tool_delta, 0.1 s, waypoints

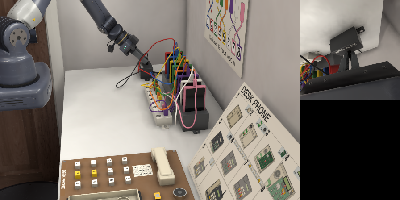R -30 665 1739, 71 70 -7, 11 -1 99, 10. Base. Camera 1535, 0 44 90, 100 1 0

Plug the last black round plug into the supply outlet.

R500500501500501500510 B500500500
